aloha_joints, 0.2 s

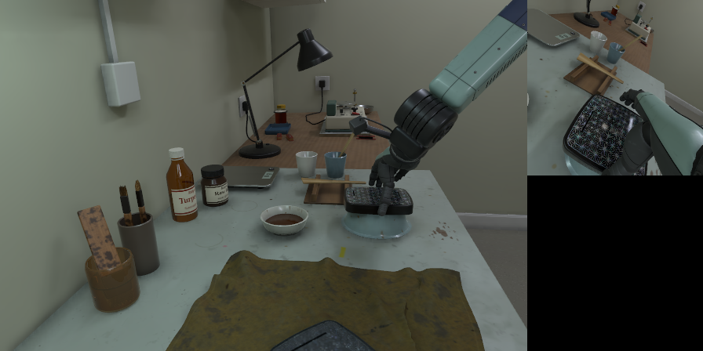R joints 34 39 64 127 -99 59 141, 464 74 59, 16 13 -98, 73 -68 3, 96, tips 14 -27 114, 21 121 114, 5 121 116, -12 122 112, -28 118 91. Camera -38 663 384, 80 -49 -33, -54 -84 -6
[0.596, 0.673, 1.111, 2.215, -1.727, 1.032, 2.464, 1.00, 0.014, -0.027, 0.114, 0.021, 0.121, 0.114, 0.005, 0.121, 0.116, -0.012, 0.122, 0.112, -0.028, 0.118, 0.091]

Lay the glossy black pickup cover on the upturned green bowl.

[0.653, 0.619, 1.181, 2.206, -1.648, 1.023, 2.393, 1.00, 0.015, -0.027, 0.114, 0.021, 0.122, 0.114, 0.005, 0.122, 0.116, -0.012, 0.122, 0.112, -0.028, 0.118, 0.091]
